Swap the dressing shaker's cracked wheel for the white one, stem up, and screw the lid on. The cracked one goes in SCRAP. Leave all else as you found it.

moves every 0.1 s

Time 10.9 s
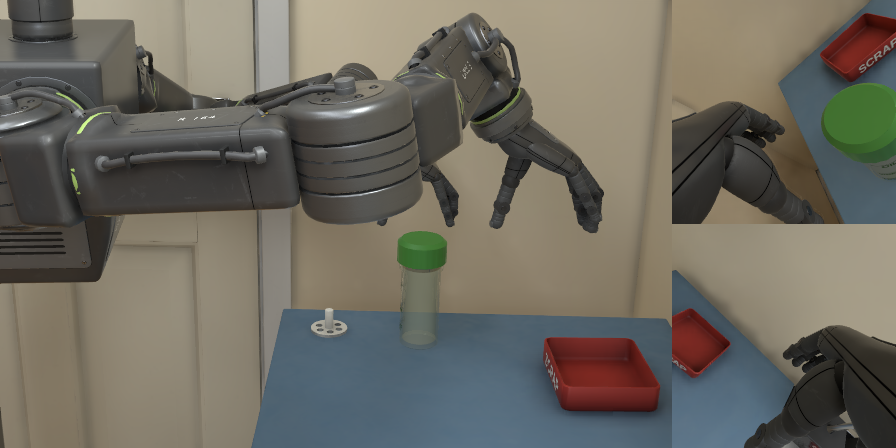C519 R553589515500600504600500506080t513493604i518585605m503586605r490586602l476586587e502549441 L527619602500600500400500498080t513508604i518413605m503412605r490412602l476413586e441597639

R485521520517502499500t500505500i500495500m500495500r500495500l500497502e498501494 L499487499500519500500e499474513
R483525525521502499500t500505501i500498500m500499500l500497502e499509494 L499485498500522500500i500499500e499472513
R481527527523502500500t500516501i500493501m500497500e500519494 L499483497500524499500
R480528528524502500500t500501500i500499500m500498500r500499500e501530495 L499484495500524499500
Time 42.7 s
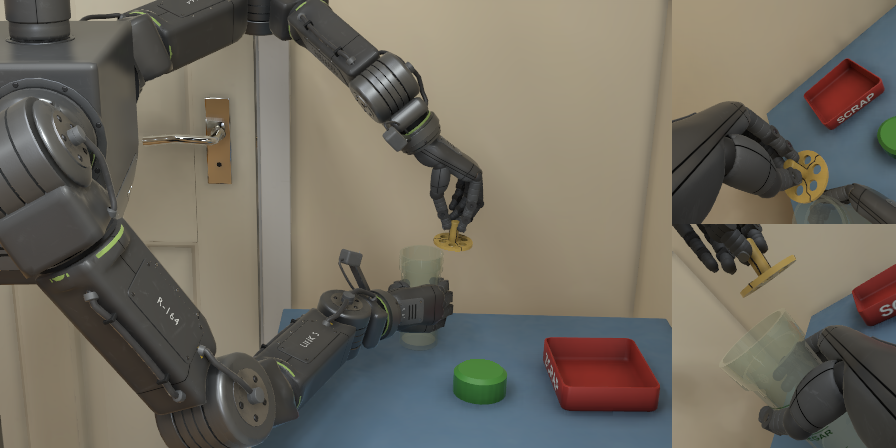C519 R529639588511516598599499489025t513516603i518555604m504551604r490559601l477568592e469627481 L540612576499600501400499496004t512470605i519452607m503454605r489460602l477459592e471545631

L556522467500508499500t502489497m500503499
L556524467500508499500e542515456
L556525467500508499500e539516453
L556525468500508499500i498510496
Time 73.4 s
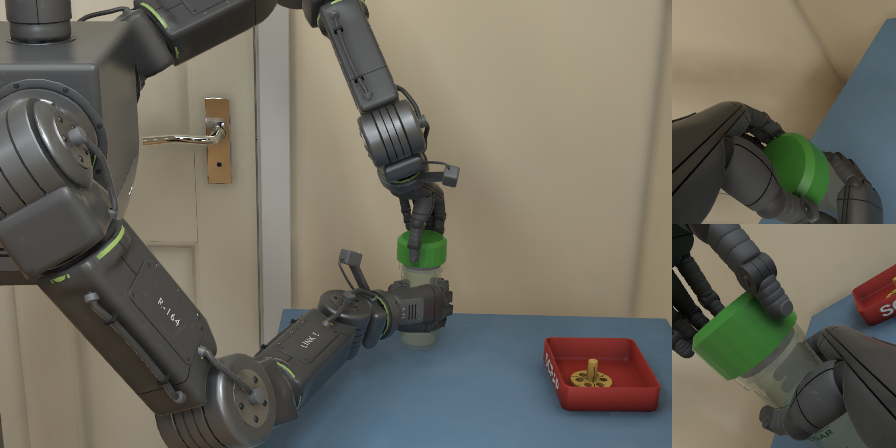C519 R529639588511516598599499489024t513517603i518556604m504551604r489558601l477567592e469627481 L528622582500600500458500409063t513499604i517423605m503423605r489424602l477425592e484531610

L499500499500543501500t501471498i500514500m500507500e480502530
L498500498500558501500t502462493i500519499m500511499r500502500e469519552
Rl497498501 L497500498500567500500r500505500e456537568
L497500499499572499500i499519499m501511499l500501500e446550572
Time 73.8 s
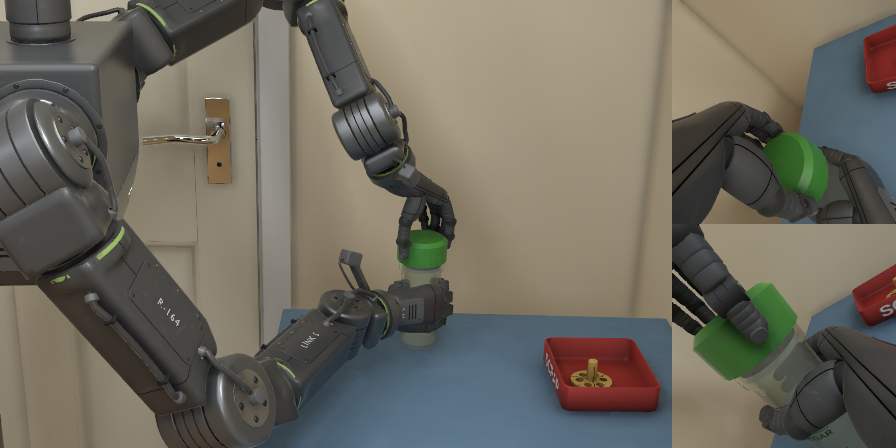C519 R529639588511516598599499489024t513517603i518556604m504551604r490558601l479567591e469627481 L528622581498600500415498447059t514496605i518424605m503423605r489427602l477426592e476535623

L497500500499573499500t501466494e442553564
Rt498524495r500495499l505500499 L497500501499572499500t501469495i500518499e446549549
L497500502500570499500t500474496i500515500m501510499r501504500e457536533
Rt499524494l499498500 L498501502499565498500t500475497m501509499
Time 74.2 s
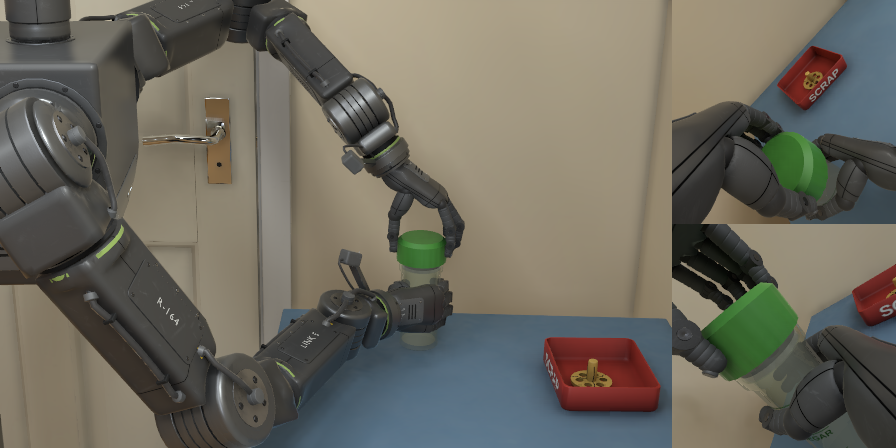C519 R529639588511516598599499489025t513516603i518556604m504551604r490558601l480567591e469627481 L527622581497600501403497523059t514495605i518424605m503423605r489427602l477428592e460550640

R500503499 L499500502498561498500t500478498i500514500e486514509
L500500502498560499500r501504500e497520504
Rt498524495m499495498l505499500 L500500502498561500500t499479498
L499500502498565500500t499477498i499515500
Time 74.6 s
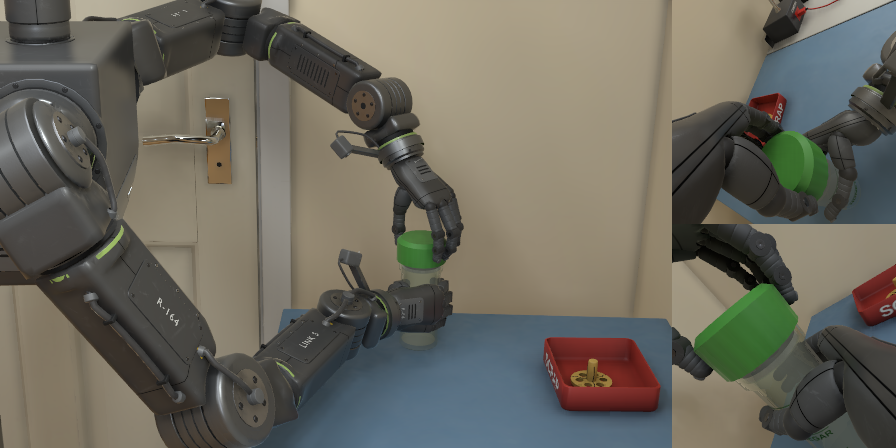C519 R529639588511516598599499489024t513516603i518556604m504551604r489558601l479567591e469627481 L527622582499600502439498579059t514495605i518423605m503422605r490427602l477428592e457556642

Rt499525494l498498500 L499500501498569500500t499471495i499518499m500511499
Rl497500500 L499500501498573501500t499469495i499519499e540511475
L500500501498575501500t499468494i499520499m500512499r500505500
Rt498525494m501496498l505499500 L500500500498572501500t499469494e549499462
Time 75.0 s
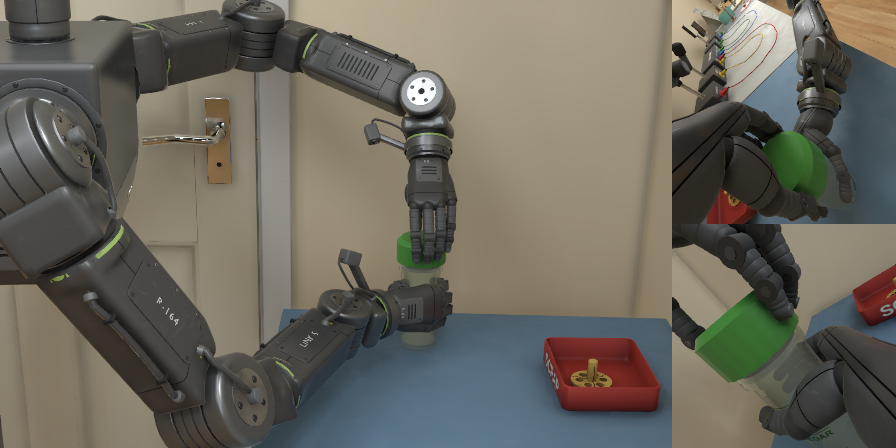C519 R529639589511516598599499489025t513516603i518556604m503551604r489558601l477567591e469627482 L526622583500600502511498599059t514495605i517423605m503422605r489427602l477428592e468560636

L500501499498565501500t499471495i500519499e550477455
Rt499525494m500495498l499498500 L500500499499550501500t499473496i500517500m501511500e542463456
Rl497500500 L501499500500530501500t500474497i500514500m501509500r501504500
Lt500475498i499511500m501506500
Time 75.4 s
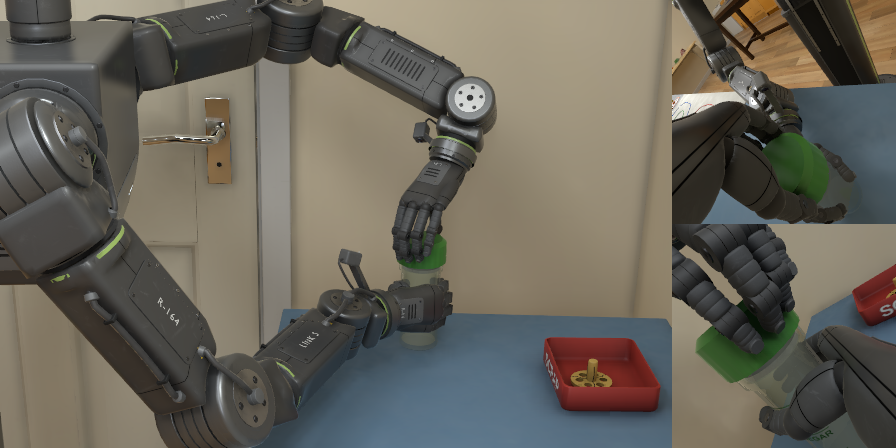C519 R529639588511516598599499489025t513516603i518555604m503551604r490558601l478567591e469627481 L527622583500600499565500576059t513497604i518425605m503424605r489429602l477428592e480553624

Rt498525494m500496498l505500500 Lt499477498i499510500r501502500
Lt499478498
Rt499525494m501495498l499498500
Rl497500500 Lt499477498i500512500
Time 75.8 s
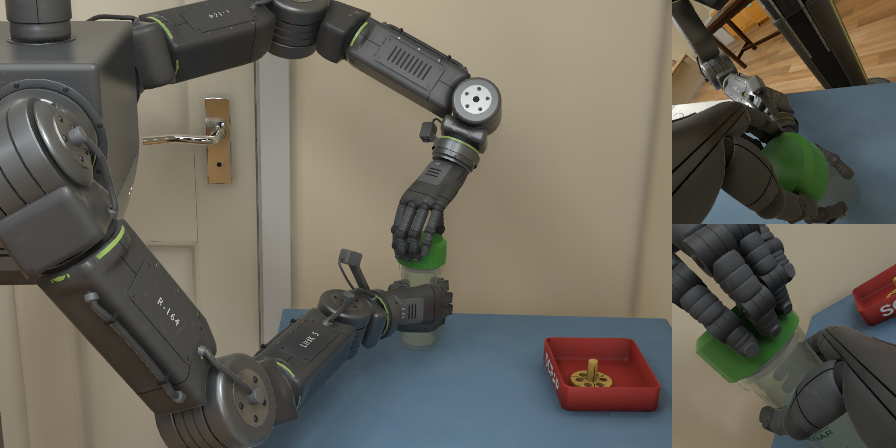C519 R529639589511516598599499489025t513516603i518556604m503551604r490558601l479567592e469627481 L527622583500600500569500573060t513497604i518425605m503423605r489428603l477428592e482551623

L499499499500499500500t499489500i500506500m500504500r500501500
Rl505500499 L499499499500496500500t500501500i499500500m500501500r500501500e499496500
L499499499500486500500i500499500m500499500r500499500l500499500e494498507
Rl499498500 L499500499501472500500t500501500i500498500m500498500r500498500l500498500e483504519
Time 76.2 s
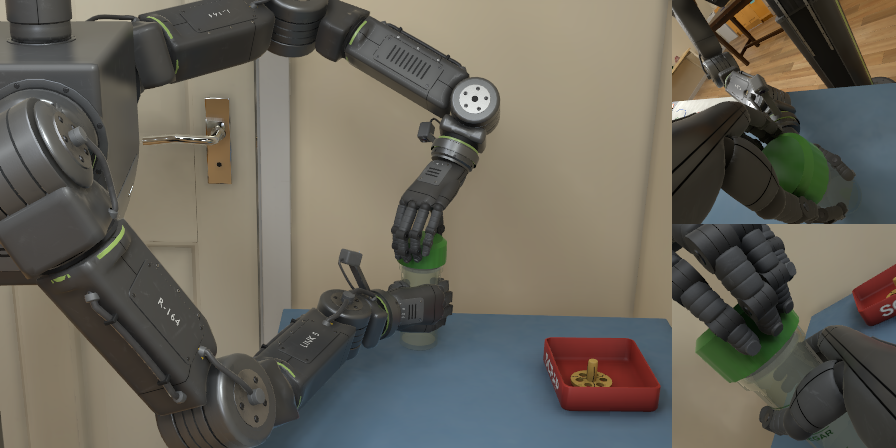C519 R529639588511516598599499489024t513516603i518556604m504551604r490558601l480567591e469627481 L527622583500600500565500576063t513499604i518424605m503423605r489427603l477427592e481550623

L499500499501456500500t500501500i500498500m500497500r500497500l501499500e470512532
L499500498500442500500t501502500i500497500m500497500r500497500l500498500e459513539
Rl505499500 L499499498500433499500t500508500i500495501m500492500r500490500l500491496
L499499497500428499500t500509500i500493500m500491500r500490500l500491496e452504535
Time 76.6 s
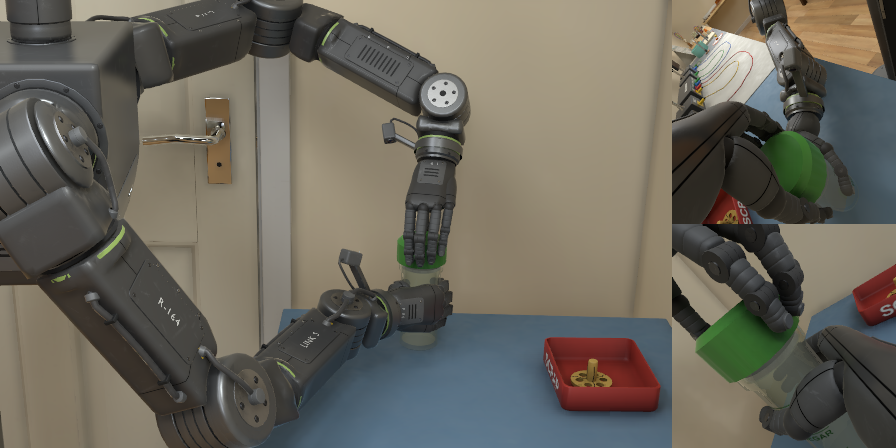C519 R529639589511516598599499489024t513516603i518556604m504551604r489558601l478567591e469627481 L526623583500600502515498599071t513502604i518419606m503418606r489422603l477423591e470553634

Rl498497501 L500498497499429499500i500494499m500495500r500491499e457501528
Rt500525494l497499501 L501498496498433499500r500495499l500495497
L501498496498438498500l499495498e475494513
Rt498524494l505502499 L500498495498442498500i499498499l499495498e483502509
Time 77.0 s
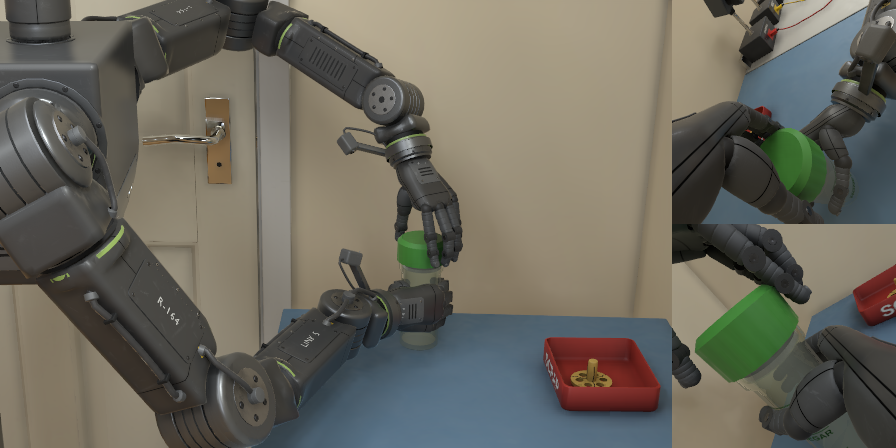C519 R529639589511516598599499489024t513516603i518556604m504551605r489558601l477567592e469627481 L527623583499600503443497582080t513508604i518414605m503413606r489413602l478418589e459552641

L500498495498443498500l499495498e489513507
L502498496498440498500
Rt500524494l497499500 L504497498499434498500
L506497499499429497500
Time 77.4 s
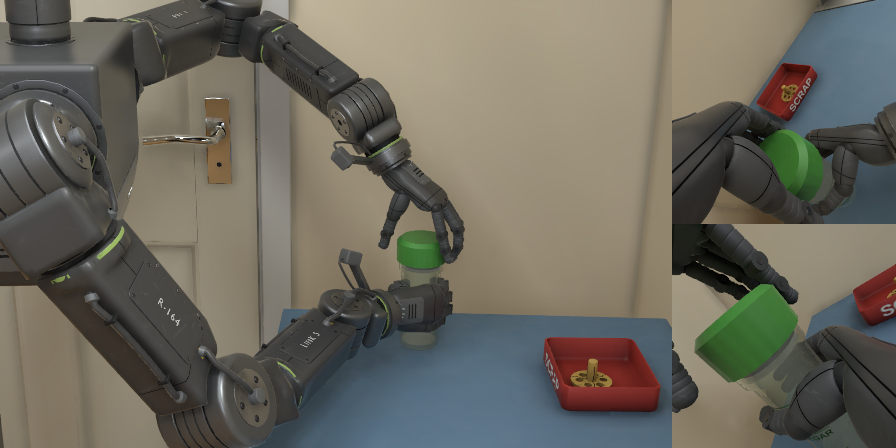C519 R529639589511516598599499489024t513517603i518556604m504551605r490558601l479568591e469627481 L526623581497600501405497531080t513509604i518414605m503413606r489413602l477415587e458556642

L506498499500426497500i498498499e541498476
Rt498524495l505500499 L505498499500425497500e552482463
L503499499501425498500i499497499e560456444
Rt499524494l499497501 L503498500502428498500e557441432
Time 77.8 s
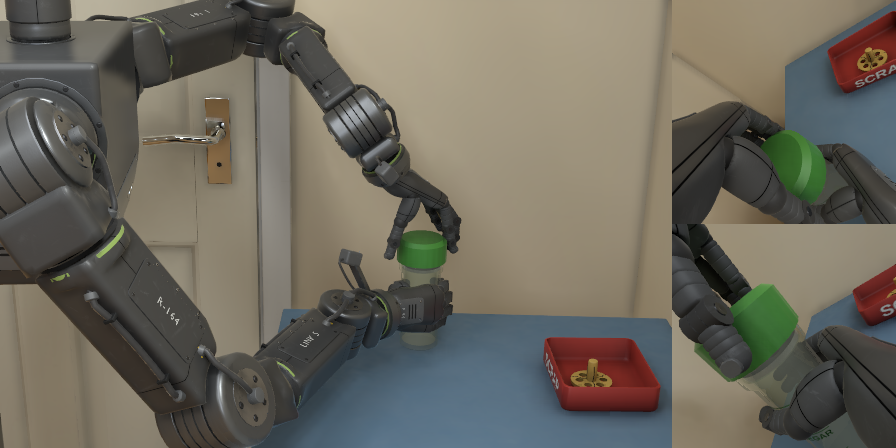C519 R529639589511516598599499489025t513516603i518556604m504551605r490558601l480568591e469627481 L528623581498600498412497452080t513509604i517414605m503413606r489413602l477415587e472552632

L502497503503433499500e547439428
L502495505503445499500i501500500e532452438
Rl505501499 L501496504503464499500e519471458
hold
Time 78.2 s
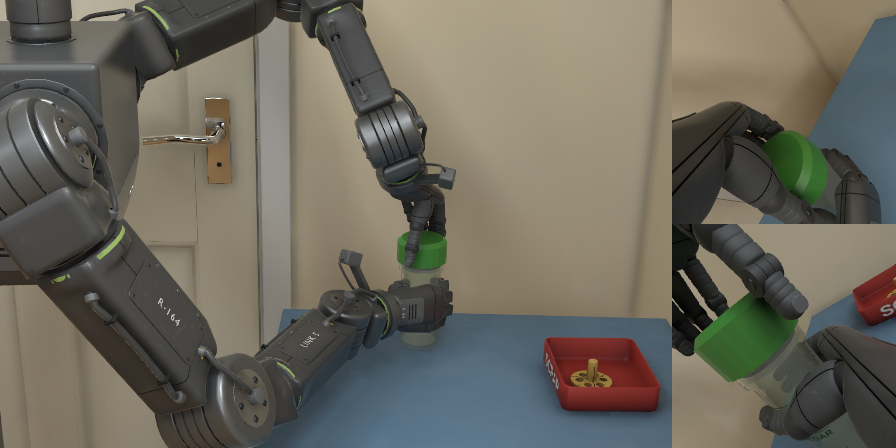C519 R529639588511516598599499489024t513517603i518556604m504551605r489558601l478567592e469627482 L528622582500600499457499410080t513509604i517413605m503413606r489413602l477415587e484536613

Rl499499500
L500499500
L500499500500499500500
Rl505501499
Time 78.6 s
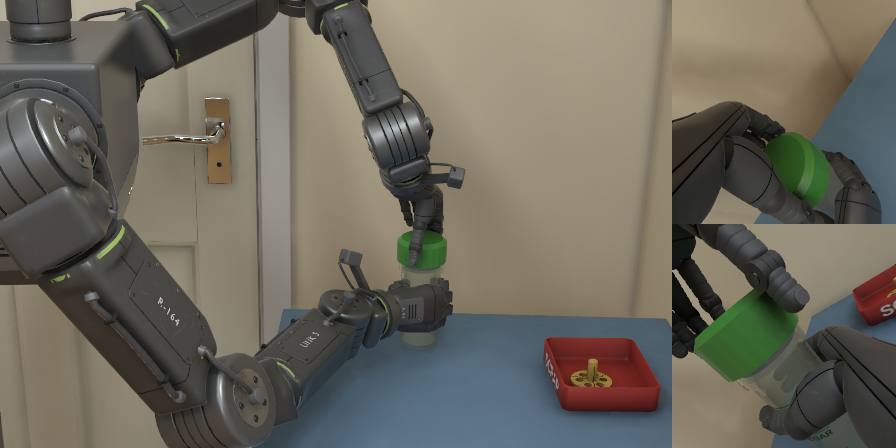C519 R529639588511516598599499489024t513517603i518556604m504551605r490558601l478567592e469627481 L528622582500600500463500407080t513509604i518413605m503413606r489413602l477415587e485535611

L500499499500501500500t500493501i500503500m500504500r500505500l500504502
Rl498498500 L499499499500503500500t500487501i500509500m500509500r500511500l500509504e499496498
L499499499500505500500t500486501i500510500m500511500r500513500l500511504e498494498
L499499499500506500500t500489500i500507499m500511500r500513500l500510502e498494499
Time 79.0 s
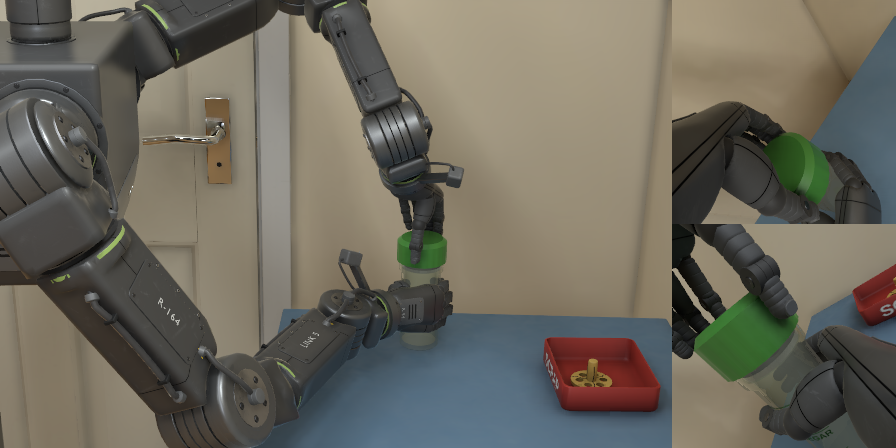C519 R529639589511516598599499489024t513517603i518556604m504551605r490558601l478567591e469627481 L528622582500600500461500408063t513498605i517423606m503421606r489423602l477424591e485534610

Rl505499500 L500499499500512500500t500503500i500504500m500511500r500506500l500505500
L499499499500528500500t499491500i500502500m500501499r500499500l499496499
Rl499498500 L499500498500544500500t500475498i500509501m501503499r500497500l499493498
Rl497499500 L497500497499555500500t501461494i500515500m501506499e470513546
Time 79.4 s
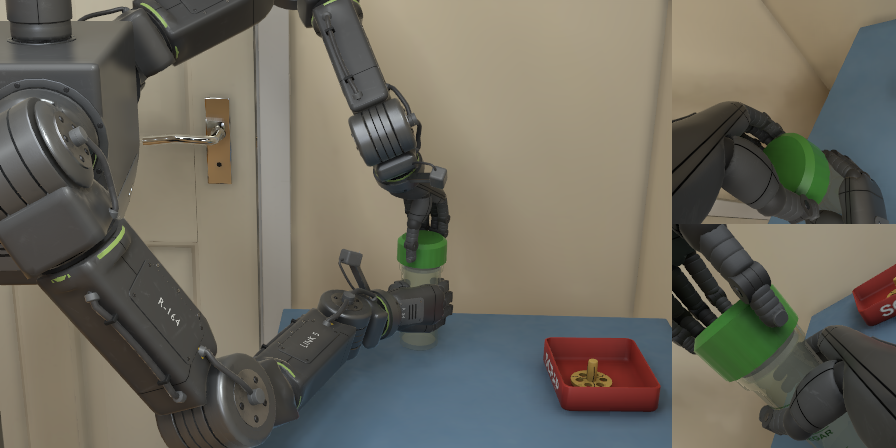C519 R529639588511516598599499489024t513517603i518556604m504551605r490558601l479567592e469627481 L528622582500600500439500421060t514497605i518424606m503423605r489426602l477427592e482532614

L497500498499560500500t501465494m501508499r500501500e461530559
Rm499496498l505500500 L497500499500562500500t501465493i499519499m501512499r501505500l500500499e454541563
L498500500500563499500i499520499m501513499e450547558
Rl499498500 L498500500500563499500e450545549
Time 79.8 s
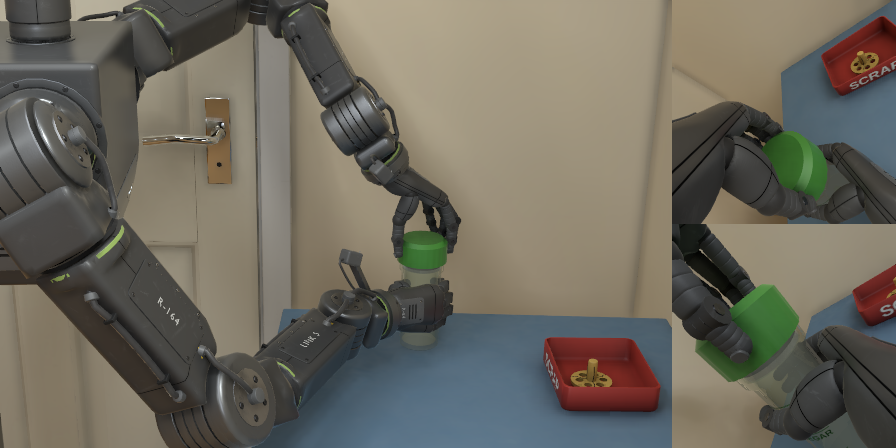C519 R529639588511516598599499489024t513517603i518556604m503551604r490558601l480567592e469627481 L527622581498600500403498476058t513494605i518423606m503422605r489426602l478428593e469542632

Rl497500500 L498500501500563499500r500505500e455540537
L498500502499563499500e465532525
Rt498524494l505500499 L498500502499562499500e477521515
L499500502498561499500
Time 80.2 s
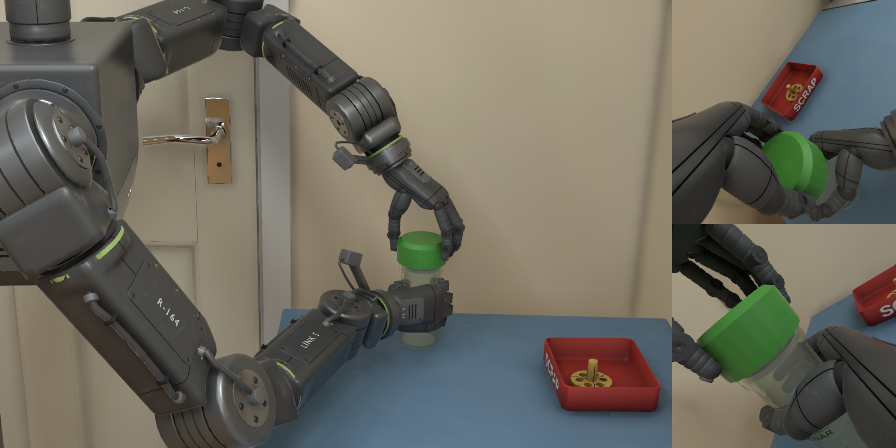C519 R529639588511516598599499489024t513517603i518556604m503551604r489558601l478567591e469627481 L526622581498600501410498544058t513494605i518423606m503422605r489426602l478429593e457553642

Rt499524495l499498501 L500500502498557499500
L500499501498548499500
L500499500498539499500
Rt498525494l505502499 L500499499498534500500
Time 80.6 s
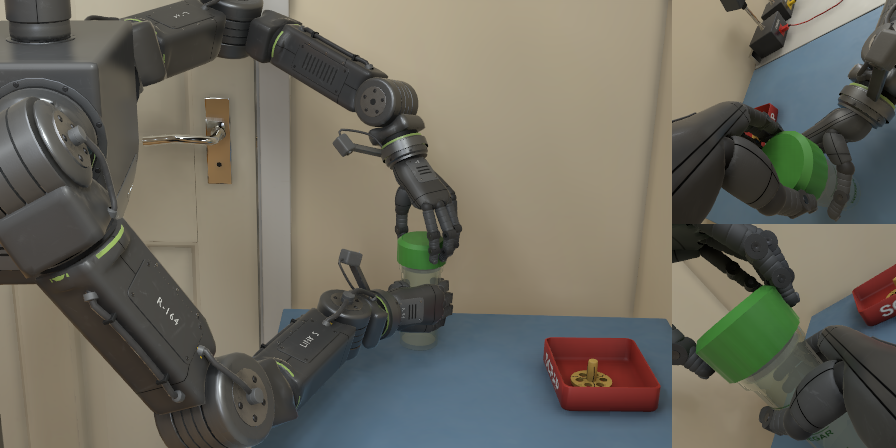C519 R529639588511516598599499489025t513516603i518555604m503551604r489558601l477567592e469627481 L526622582500600501447499585058t514494605i518423606m503422605r489427602l478429593e457556642

L500499499499531500500
L500499499499530500500
Rt500525494l497499500 L499499499500530500500
L499499500500529500500e518502489
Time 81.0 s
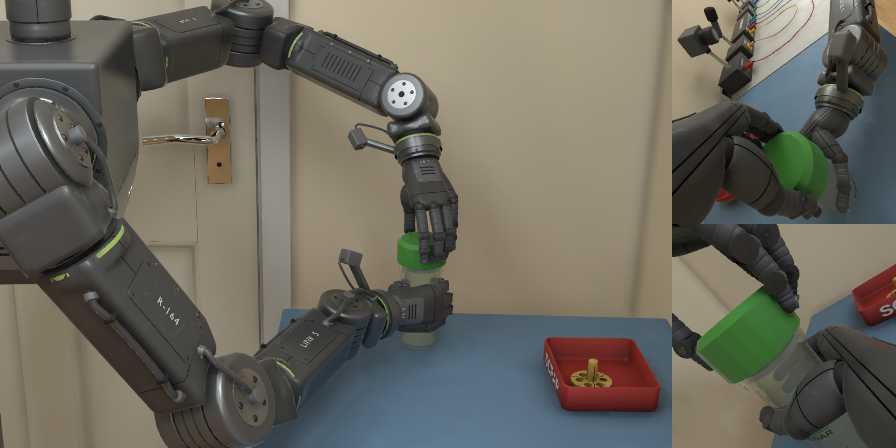C519 R529639588511516598599499489024t513516603i518556604m503551604r490558601l479568591e469627481 L526622582500600500479500598058t514494605i518423606m503422605r489427602l478428593e462559640

L499499500500529500500
Rl500498500 L499499500500529500500t499466493
Rt498524494l505499500 L499499500500529500500
L500499500500529500500e520499485
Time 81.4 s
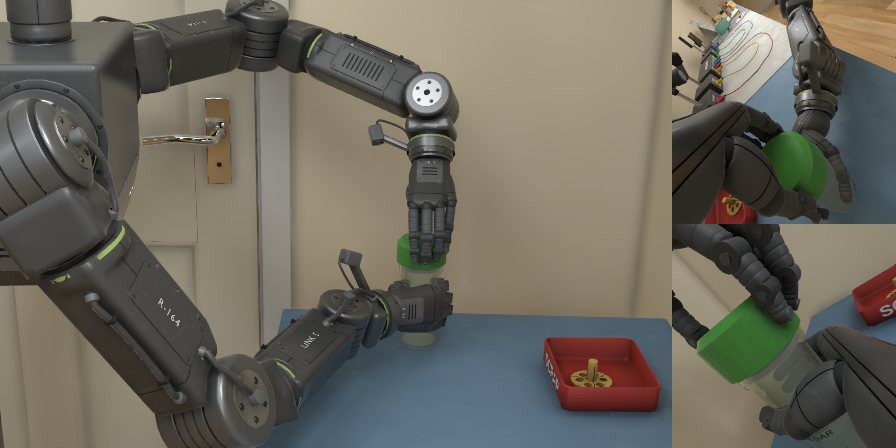C519 R529639588511516598599499489024t513517603i518555604m503551604r489558601l478567591e469627481 L526622583500600500511500599058t513495605i518424606m503422605r489427602l478428593e468560636

Rt499525494l499498500 L500499500500529500500
Rl497500500 L500499500500529500500
Rt498524494l503502499 L500499499500527500500
Rl505500500 L500499499500519500500
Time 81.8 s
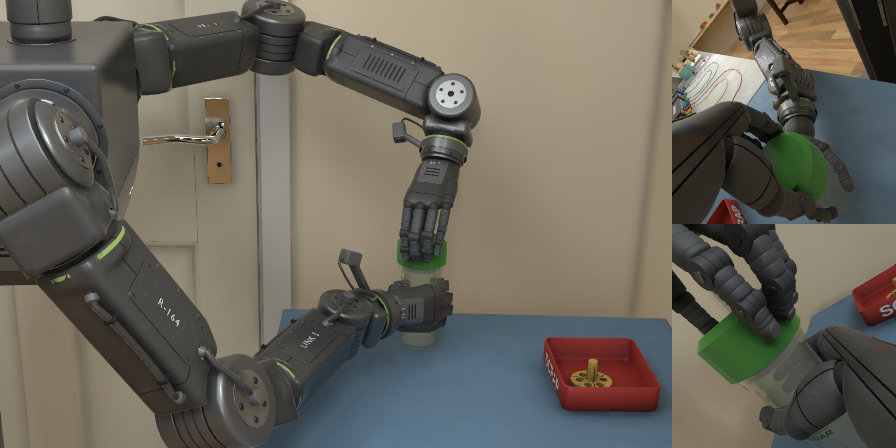C519 R529639588511516598599499489024t513517603i518556604m503551604r489558601l478568591e469627481 L527622583500600500541500591058t513495605i518424606m503423605r489427602l478428592e474560632

Rt500524494l499497500 L499499499
Rl497498501
hold
Rt498524494r500494498l505500499
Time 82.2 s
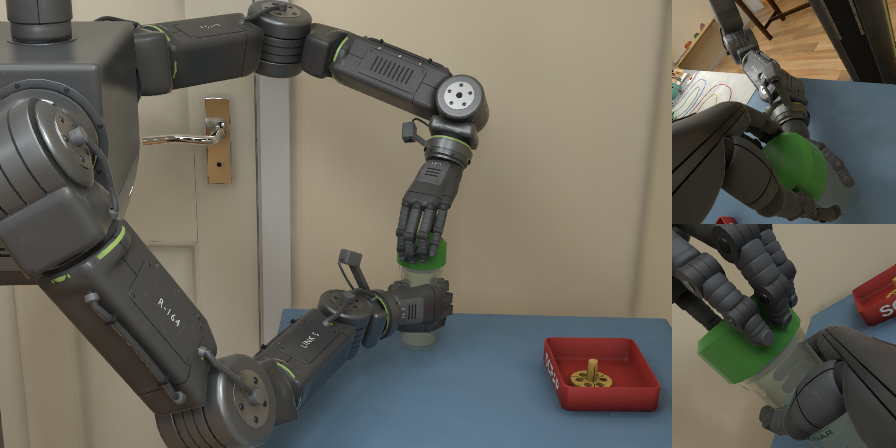C519 R529639588511516598599499489024t513517603i518556604m503551604r489558601l477567592e469627481 L527622583500600500549500587058t513495605i518424606m503423605r489427602l477427592e476560630

Rl506501499
Rt499524494m501496498l499499500 L499499499500499500500t500477497i499512500m501508500r501503500l499498499
L499499499500496500500t500494500i500503500m500502500r500501500l500499500
L499499499500490500500t500501500i500499500m500499500r500499500
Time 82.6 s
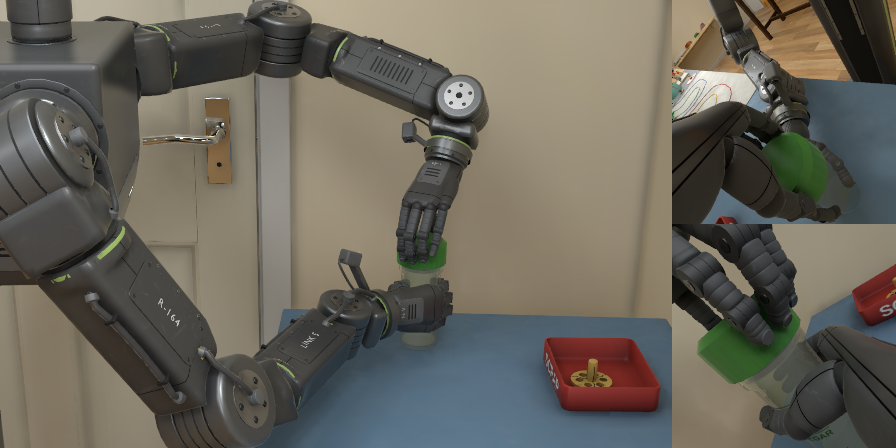C519 R529639588511516598599499489024t513517603i518556604m504551604r489558601l478567592e469627481 L527622583500600500549500587060t512496605i518424606m503423605r489427602l477428592e475560630

Rt498524494r500495498l504501499 L499499498500479500500t500501500i500498500m500498500r500498500l500498499e488495510
L500499498500468500500t501501500i500498500m500498500r500497500l500498499
Rt499524494l499498500 L500499498500456500500t501501500i500497500m500497500r500497500l500497499
L500499498500448500500t501508500i500496501m500494500r500491500l500493498
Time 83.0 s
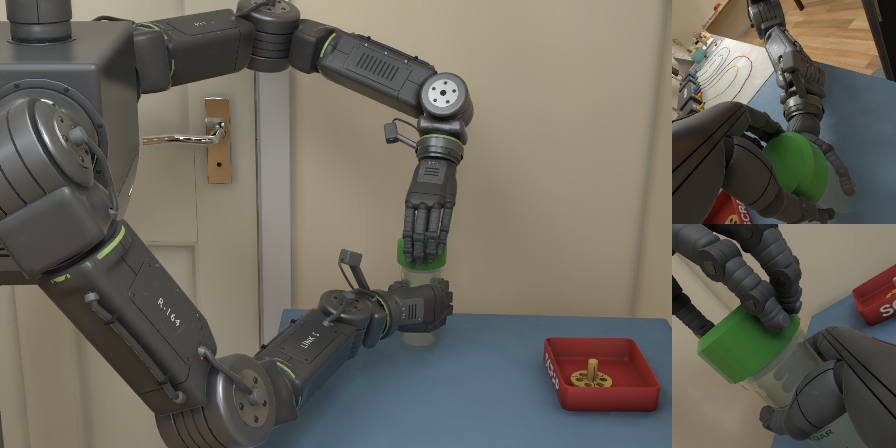C519 R529639588511516598599499489024t513517603i518556604m504551604r490558601l480568591e469627481 L527622583500600500527500596065t512499605i518422606m503421605r489425602l478428592e470559635

L499500497500443500500t501511499i500491499m500491500r500491500l499490496e466493522
Rt498524494l505499500 L500499497500441499500t500508499m500495500r500492500
L500499497499440499500i500497499r501495500l499492496
Rt499524494l499497500 L500498496498442499500
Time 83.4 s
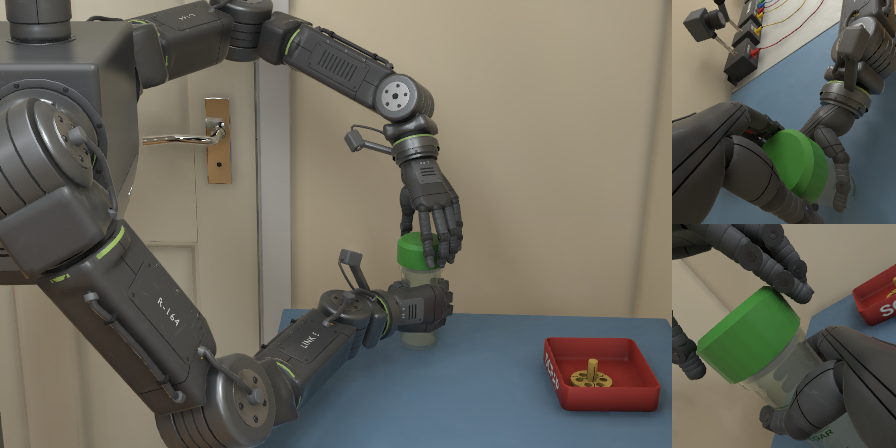C519 R529639588511516598599499489024t513517603i518556604m504551604r490558601l480567591e469627481 L527623583499600502458498591080t513509604i518414605m503413605r489414602l477417588e460556641

Rl497499500 L500498495497447499500e484496508
L501498495498456499500e491502505
Rt498524494l505499500 L501498497498471499500
hold
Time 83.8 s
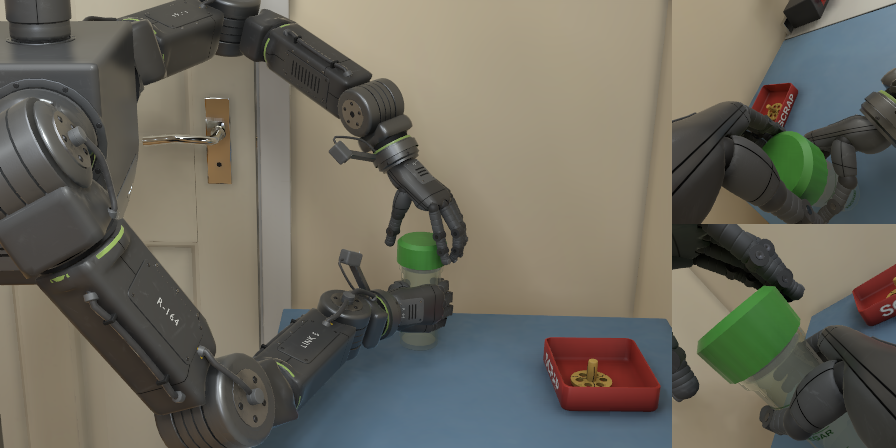C519 R529639588511516598599499489024t513517603i518556604m504551604r489558601l478567591e469627481 L527622581499600500419499559080t513509604i518415606m503413605r490413602l477414587e456555643

Rt499524494l499497500 L501499499
Rl497499500
hold
Rt498524494l505499500
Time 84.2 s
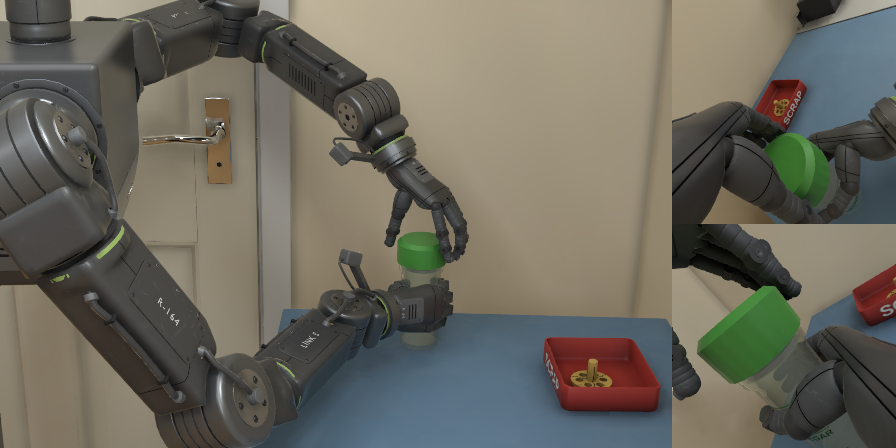C519 R529639588511516598599499489024t513517603i518556604m504551604r489558601l477567591e469627481 L527622581500600499416500554080t513509604i518415606m503413605r490413602l477414587e456556643

Lt500494501i500501500m500504500r500503500l500501501
Rt499524494l499498500 L499500500501502500500t500488501i500507500m500509500r500509500l500505503
Rl497500500 L499500500501505500500t500487501i500509500m500512500r500511500l500507504
L499500500501506500500t500490500m500512500r500511500l500509504
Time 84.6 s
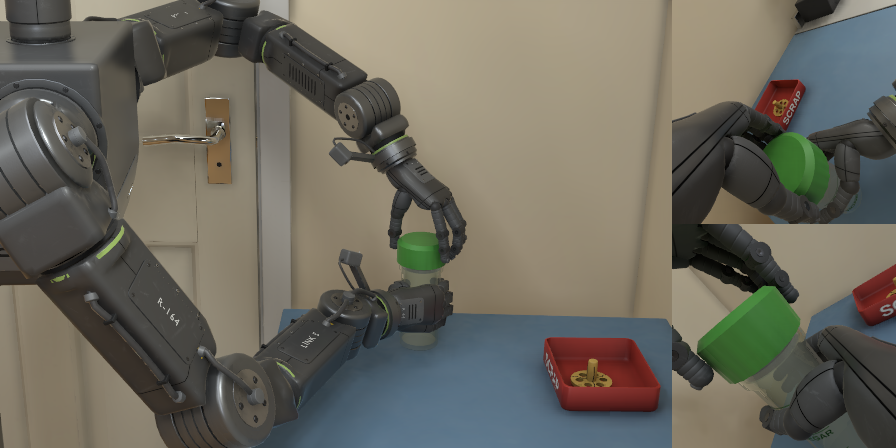C519 R529639588511516598599499489024t513517603i518556604m504551604r489558601l478567591e469627481 L527622581500600500417500556064t513499605i518423606m503421605r490421602l476418589e456555643

Rt498524494l505500500 L500500500500507500500t500497500i500507499m500511500r500511500l500510503
L500500499500510499500t500493500i500501500m501501499r500502500l500503501
Rt499524494l499498500 L499500500500515500500t500478499i500507501m501504499
Rl497500500 L499499500500521500500t500464495i499513501m501507499r500497500
